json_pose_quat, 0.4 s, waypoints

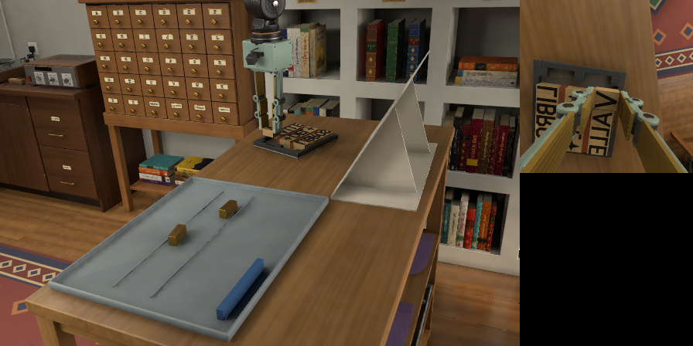R 835 -531 69, 0 1 -100, 33 94 0, 41. Camera -442 -1117 533, 82 40 -41, 42 -91 -6
{"arm": {"position": [0.835, -0.531, 0.069], "rotation": [0.002, -0.166, -0.986, -0.002], "gripper": 0.041}}

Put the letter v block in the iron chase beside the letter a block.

{"arm": {"position": [0.838, -0.535, 0.059], "rotation": [0.001, -0.159, -0.987, 0.000], "gripper": 0.037}}
